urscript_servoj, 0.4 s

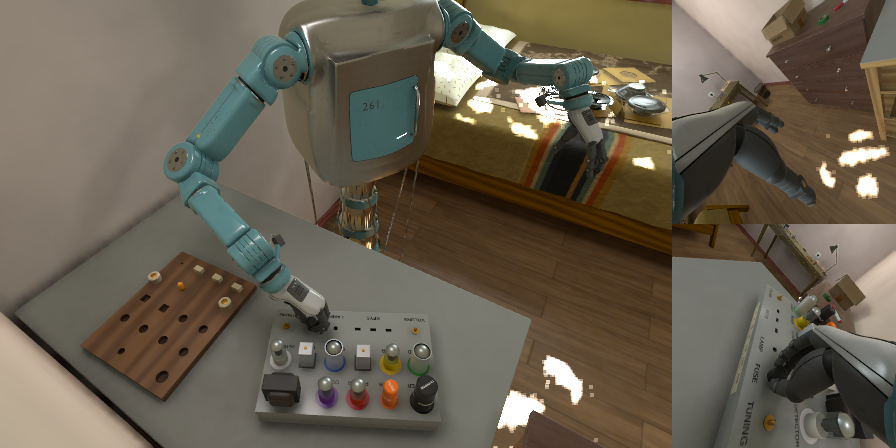R joints 6 56 -14 97 72 -52 -29, 424 -373 78, 0 0 -100, 81 58 0, 16, tips 15 32 123, 24 64 125, 6 63 125. L joints -9 55 18 122 51 -74 17, 397 423 205, 0 0 -100, -100 0 0, 96, tips 15 12 123, 21 -106 124, 4 -106 125. Torso joints 435. Base. Camera 862 -518 816, -64 32 -70, 47 88 -3
servoj([0.1018, 0.9740, -0.2415, 1.6853, 1.2502, -0.9083, -0.5015]) # right
rq_move(212) # right
set_thumb([0.015, 0.032, 0.123]) # right
set_index([0.024, 0.064, 0.125]) # right
set_middle([0.006, 0.063, 0.125]) # right
servoj([-0.1570, 0.9606, 0.3156, 2.1214, 0.8888, -1.3001, 0.2922]) # left
rq_move(0) # left
set_thumb([0.015, 0.012, 0.123]) # left
set_index([0.021, -0.106, 0.124]) # left
set_middle([0.004, -0.106, 0.125]) # left
set_torso([0.435])
set_base([0.000, 0.000, 0.0000])

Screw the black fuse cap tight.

servoj([-0.0263, 0.7083, -0.1042, 1.9529, 0.3615, -1.1662, 0.5798]) # right
rq_move(251) # right
set_thumb([0.017, 0.045, 0.119]) # right
set_index([0.023, 0.056, 0.123]) # right
set_middle([0.006, 0.055, 0.122]) # right
servoj([-0.1576, 0.9608, 0.3166, 2.1200, 0.8894, -1.2991, 0.2906]) # left
set_base([0.000, 0.000, -0.0002])
